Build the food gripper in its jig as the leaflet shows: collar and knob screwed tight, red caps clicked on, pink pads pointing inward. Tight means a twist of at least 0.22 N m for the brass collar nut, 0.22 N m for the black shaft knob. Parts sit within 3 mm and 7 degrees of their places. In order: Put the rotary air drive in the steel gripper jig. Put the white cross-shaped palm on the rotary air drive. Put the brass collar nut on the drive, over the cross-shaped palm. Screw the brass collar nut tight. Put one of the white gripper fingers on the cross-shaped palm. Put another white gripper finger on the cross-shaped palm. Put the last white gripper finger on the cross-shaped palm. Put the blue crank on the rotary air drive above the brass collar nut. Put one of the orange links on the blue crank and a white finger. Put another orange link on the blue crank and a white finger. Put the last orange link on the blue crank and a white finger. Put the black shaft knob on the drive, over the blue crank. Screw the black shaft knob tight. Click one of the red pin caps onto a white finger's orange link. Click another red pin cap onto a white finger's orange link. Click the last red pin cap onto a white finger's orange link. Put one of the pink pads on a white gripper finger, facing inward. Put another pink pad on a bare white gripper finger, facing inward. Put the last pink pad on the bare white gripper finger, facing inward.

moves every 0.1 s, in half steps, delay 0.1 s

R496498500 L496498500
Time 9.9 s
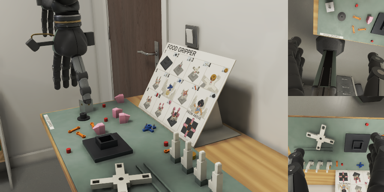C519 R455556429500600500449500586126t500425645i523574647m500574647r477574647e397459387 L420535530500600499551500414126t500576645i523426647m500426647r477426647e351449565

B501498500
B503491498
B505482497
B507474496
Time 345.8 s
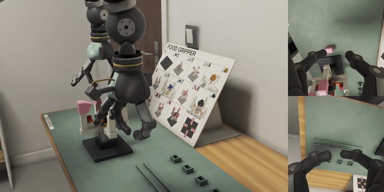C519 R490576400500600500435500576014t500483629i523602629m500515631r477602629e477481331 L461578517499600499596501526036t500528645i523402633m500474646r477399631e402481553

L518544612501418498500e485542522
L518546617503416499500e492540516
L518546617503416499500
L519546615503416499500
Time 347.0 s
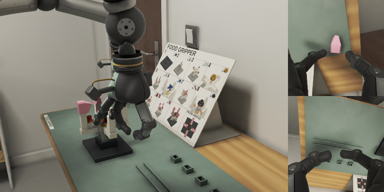C519 R490576400500600500435500576014t500483629i523602629m500515631r477602629e477481331 L471603576499600499485501599036t500528645i523402633m500474646r477399631e404505558

hold
hold
hold
L500498496
L500498496
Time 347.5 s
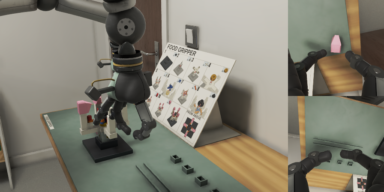C519 R490576400500600500435500576014t500483629i523602629m500515631r477602629e477481331 L472603575500600500485500599036t500528645i523402633m500474646r477399631e404504558

hold
hold
L496518498
L495536497
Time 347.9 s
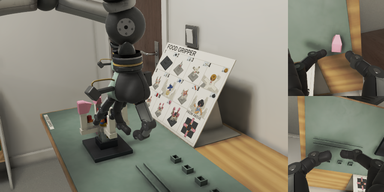C519 R489575400500600500435500576014t500483629i523602629m500515631r477602629e477481331 L472603575500600500485500599036t500528645i523402633m500474646r477399631e404504558

L496540500
L497530501
L496516498
hold
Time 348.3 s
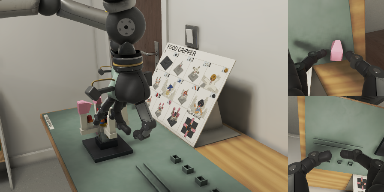C519 R490576400500600500435500576014t500483629i523602629m500515631r477602629e477481331 L471611575500600499485501599036t500528645i523402633m500474646r477399631e406509557

hold
L498496499t500499500m500501500r500498498
Lt500496500m500504500
Lt500492500m500508500
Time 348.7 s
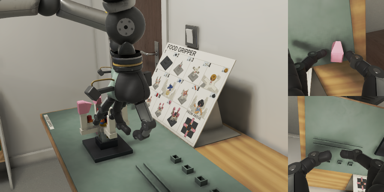C519 R489575400500600500435500576014t500483629i523602629m500515631r477602629e477481331 L471611575500600499485500599036t500528645i523402633m500474646r477400631e405509557

Lt500489500m500511500
Lt500497499m500504499
Lt500491497i500498498m500514495r500500499
Lt500484494i500501500m500524489r500503502
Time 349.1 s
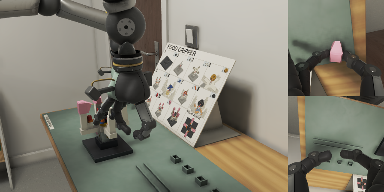C519 R489575400500600500435500576014t500483629i523602629m500515631r477602629e477481331 L471611575500600499485500599021t500520644i523402633m500482646r477400632e405509557

Lt500480492i500503503m500529486r500505504
Li500504503m500527487r500505504
Lt500481492i500504502r500504503
Li500504503
Li500505503r500502501
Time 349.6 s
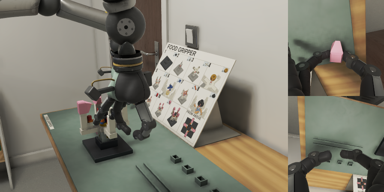C519 R489575400500600500435500576014t500483629i523602629m500515631r477602629e477481331 L471611575500600499485500599016t500518644i523409638m500484645r477409639e405509557

Li500507504r500502501
Li500503502
Li500504502r500504502
Li500504502r500505503
L496498500i500503501r500505503
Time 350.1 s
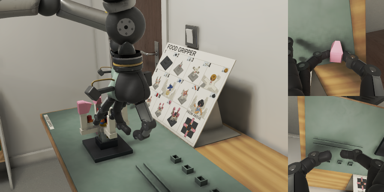C519 R489575400500600500435500576014t500483629i523602629m500515631r477602629e477481331 L471611575500600499485500599016t500518644i523414642m500484645r477412640e405509557

Li500503501r500504502
Li500503501
Li500504502r500502501
Li500504502r500503501
L499486497
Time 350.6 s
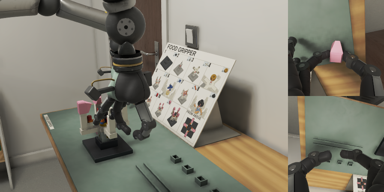C519 R489575400500600500435500576014t500483629i523602629m500515631r477602629e477481331 L471611575500600499485500599016t500518644i523420644m500484645r477418643e405509557

L498464495e501478498
L499448473r500502501e494466504
L503444437500496500500e496466500
L508446409500492500500
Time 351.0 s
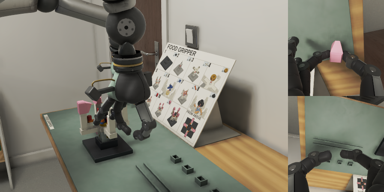C519 R490575400500600500435500576014t500483629i523602629m500515631r477602629e477481331 L471605573500600499485500599016t500518644i523422645m500484645r477421644e404505558

L507450395500490500500
L509448392500490500500e513460486
L509448392500492500500e524454478
L508448393500492500500e529454472
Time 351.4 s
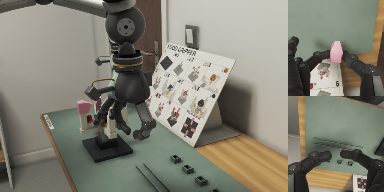C519 R489575400500600500435500576014t500483629i523602629m500515631r477602629e477481331 L473593551500600500479500598016t500518644i523422645m500484645r477422645e403497557

L507448391497490501500e531456468
L508450393497490501500e533454463
L508450393500492500500e535458459
L508448393500492500500e536454453
